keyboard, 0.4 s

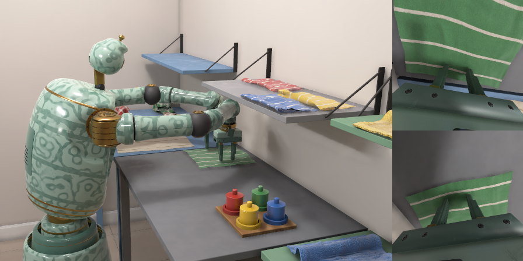R 134 601 1788, -1 100 1, -96 -1 -29, 42. L 80 601 1957, 0 100 -1, -95 0 -30, 42. Base. Camera 1408, 0 26 97, 100 -1 0

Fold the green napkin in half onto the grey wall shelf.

R> d1 f7 L> f7
